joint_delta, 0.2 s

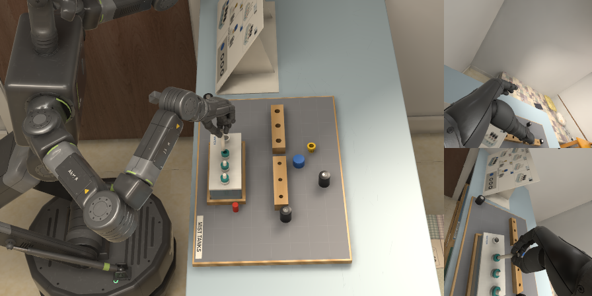R joints 101 59 -71 117 87 -71 1, 484 -184 188, 20 -12 -97, 57 82 2, 1, tips 15 39 124, 24 54 125, 6 55 125, -10 43 56, -22 41 51. L joints 75 35 -5 97 73 -82 77, 573 214 415, 20 -95 -24, -97 -22 5, 96, tips 15 12 123, 21 -106 124, 4 -106 125, -13 -107 122, -28 -104 102. Torso joints 194. Base. Camera 558 -1422 1637, -4 63 -77, 100 -2 -7

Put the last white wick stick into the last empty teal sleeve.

R493502497508483510503499t500510497i499495498m500495498r500500500l500500500 B500500500
